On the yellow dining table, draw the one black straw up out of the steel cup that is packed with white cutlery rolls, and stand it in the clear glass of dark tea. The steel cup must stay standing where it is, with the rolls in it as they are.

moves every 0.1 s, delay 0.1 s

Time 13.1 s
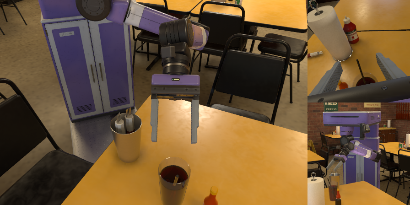C538 R511599344496558418400503507077e537592474

R499484506
R499490503
hold
hold
hold
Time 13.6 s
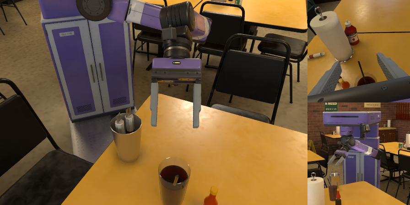C538 R511594346495558419400503508080e538589475

hold
hold
hold
hold
hold
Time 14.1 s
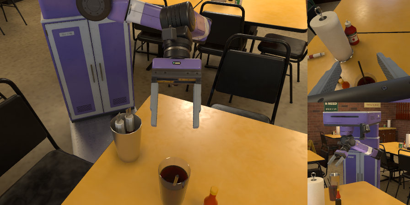C538 R511594346495558418400503508080e538589475

hold
hold
hold
hold
hold
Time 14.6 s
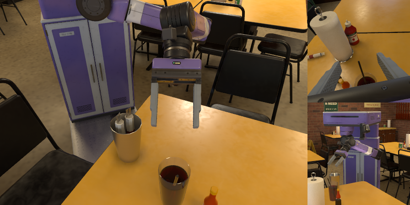C538 R511594346495558418400503508080e538589475

done
